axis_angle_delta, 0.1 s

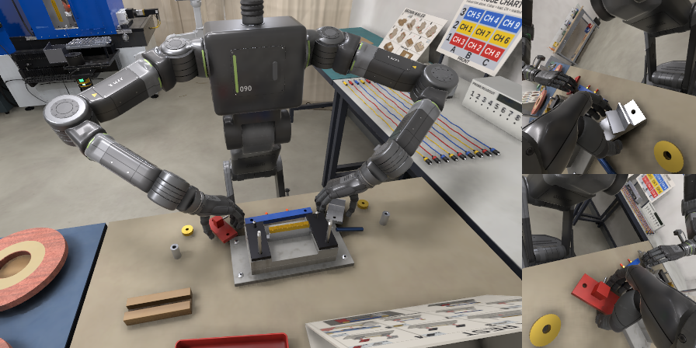R 361 -162 25, 13 7 -99, -48 88 0, 57, tips 15 11 125, 21 83 126, 4 82 125, -13 83 122, -27 84 109. L 360 169 26, 12 -7 -99, 47 88 0, 56, tips 15 -11 124, 21 -82 126, 4 -83 125, -13 -82 122, -28 -85 109. Base. Camera 895 -127 638, -77 11 -63, 17 98 -3

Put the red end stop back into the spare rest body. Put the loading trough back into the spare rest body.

right position: 0.0 0.0 -0.3; rotation: -0.12 -0.95 0.29 0.1; gripper: 5.6; thumb: 0.0 -0.1 0.0; index: 0.0 0.0 0.0; middle: 0.0 0.0 0.0; ring: 0.0 0.1 0.0
left position: 0.0 0.0 -0.4; rotation: 0.00 0.29 -0.96 0.4; thumb: 0.0 0.0 0.0; index: 0.0 0.0 0.0; middle: 0.0 0.1 0.0; ring: 0.0 -0.1 0.0
